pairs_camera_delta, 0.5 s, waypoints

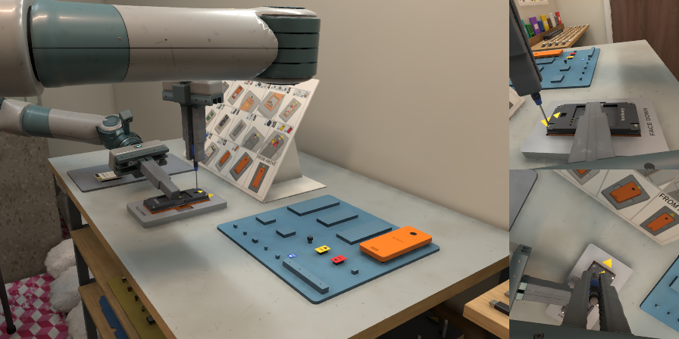R -131 -33 984, 0 94 33, 85 17 -50, 13. L -176 49 961, 65 54 -53, -73 23 -65, 0. Base. Camera 402, 0 -94 -33

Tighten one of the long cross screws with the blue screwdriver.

R: position x=-1 y=+1 z=+1 rotation rx=-0.3 ry=+67.1 rz=+23.6 grip=-13 | L: position x=+0 y=+3 z=+2 rotation rx=+0.3 ry=-0.1 rz=+0.4 | base forward=+0 left=+0 turn_left=+0.0
